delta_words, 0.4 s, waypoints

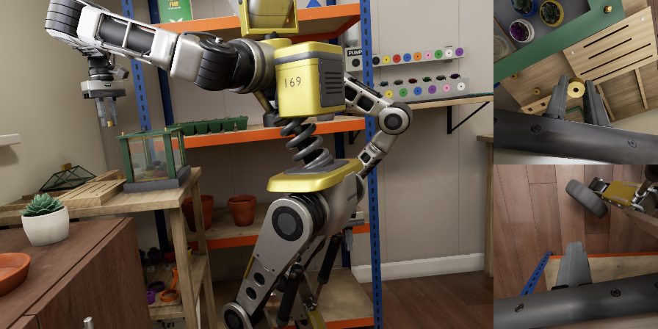R 302 505 1084, 0 99 -14, -98 -3 -20, 0. L -414 -2 1003, -1 100 0, -62 0 -79, 21. Base. Camera 1033, -2 17 99, 99 10 0

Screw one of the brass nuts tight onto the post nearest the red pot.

R open 1 L right 106 near 79 ccw 29 close 10 B500500500
